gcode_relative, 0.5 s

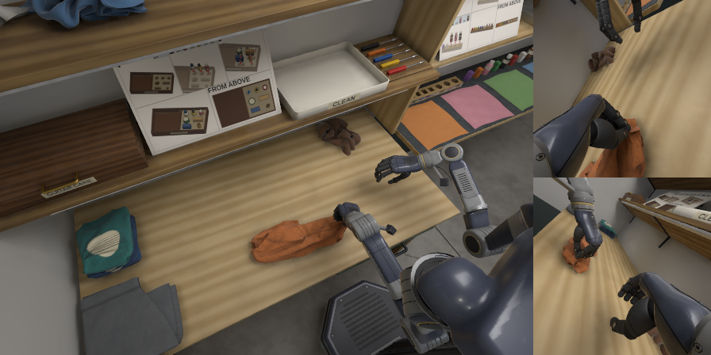R 464 -132 121, 17 30 -94, 46 82 35, 40, tips 15 20 124, 21 75 126, 4 75 125, -12 75 122, -28 77 109. L 400 81 63, 6 10 -99, -83 56 0, 0, tips 12 -42 124, 22 -47 125, 1 -50 127, -13 -47 121, -28 -49 109. Base. Camera 118 536 1063, 50 -23 -84, -44 -90 -1

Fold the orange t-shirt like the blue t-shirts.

T1 G91 G1 X0.0 Y0.0 Z0.0 A0.0 B0.0 C0.0 S39.9
T2 G91 G1 X-23.5 Y9.2 Z37.3 A-4.2 B2.7 C-1.2 S0.0
